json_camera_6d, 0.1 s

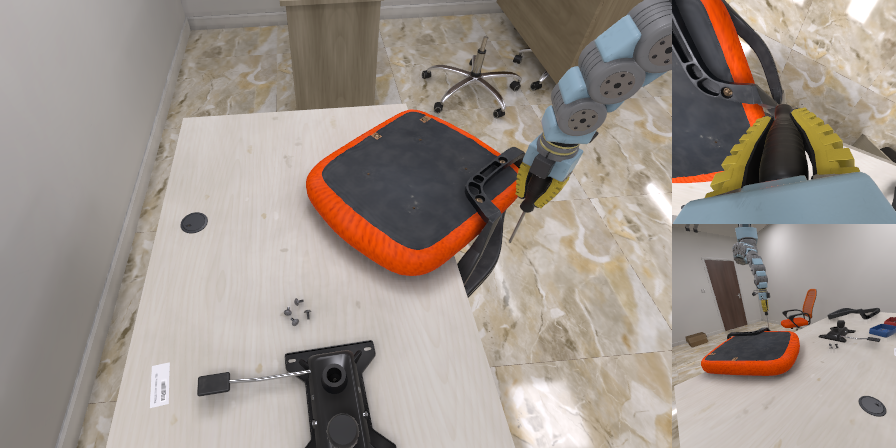R 402 -55 857, 3 63 77, 70 54 -47, 17. Base. Camera 854, -2 -63 -78
{"arm": {"position": [0.402, -0.055, 0.857], "rotation": [0.715, -0.553, 0.429, 0.699, 0.542, -0.467], "gripper": 0.017}, "base": [0.000, 0.000, 0.000]}

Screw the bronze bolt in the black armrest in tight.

{"arm": {"position": [0.403, -0.029, 0.887], "rotation": [0.711, -0.556, 0.430, 0.703, 0.547, -0.455], "gripper": 0.004}, "base": [0.000, 0.000, 0.000]}
